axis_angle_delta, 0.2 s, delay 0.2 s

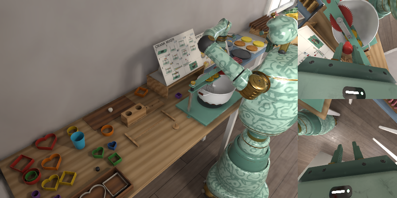R 256 -420 1118, -1 2 -100, 70 -71 -2, 31. L 424 -23 1162, 0 0 -100, -70 71 0, 28. Base. Camera -277 1222 1943, 56 -51 -65, -67 -74 0

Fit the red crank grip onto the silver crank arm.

right position: 0.0 0.0 0.0
left position: 0.0 0.6 -0.8; rotation: -0.06 0.07 1.00 0.3; gripper: 0.0
base: 0.0 0.0 0.0
